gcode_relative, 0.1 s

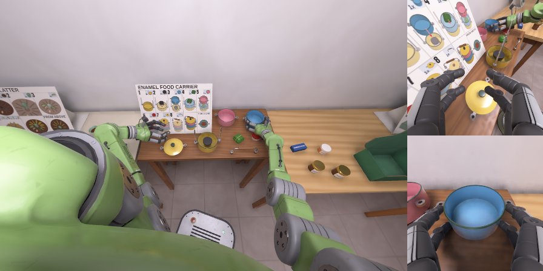R 770 -109 32, 83 35 -44, 38 -92 0, 112, tips 18 -65 147, 18 63 147, -18 54 147, -18 -56 146. L 450 359 149, 63 -53 -57, -64 -77 0, 39, tips 19 27 147, 18 -27 147, -18 -27 147, -18 27 147. Base. Camera 100 23 779, 52 17 -84, 32 -95 0

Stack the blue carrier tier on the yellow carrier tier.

T1 G91 G1 X0.0 Y0.0 Z0.0 A0.0 B0.0 C0.0 S90.7
T1 M100 (thumb) 0.0 1.5 0.0
T1 M100 (index) 0.0 -2.5 0.5
T1 M100 (middle) 0.0 -2.5 0.4
T1 M100 (ring) 0.0 2.1 -0.1
T2 G91 G1 X0.0 Y0.0 Z0.0 A0.0 B0.0 C0.0 S38.6
